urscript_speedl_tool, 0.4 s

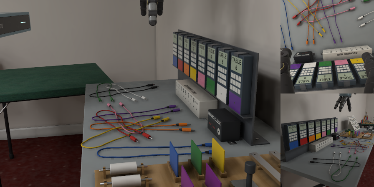R 40 53 1145, 0 100 0, 2 0 100, 152, tips 0 -92 176, 30 125 156, 0 90 178, -30 125 156. Base. Camera 411, -1 27 96, 100 3 0

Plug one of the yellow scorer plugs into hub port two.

speedl(in_tool([0.047, -0.060, 0.170, -0.07, 0.02, -0.77]), a=5)
rq_move(31)
set_thumb([0.000, 0.035, 0.001])
set_index([0.000, 0.000, 0.000])
set_middle([0.000, -0.035, 0.001])
set_ring([0.000, 0.000, 0.000])
set_base([-0.001, 0.000, -0.002])
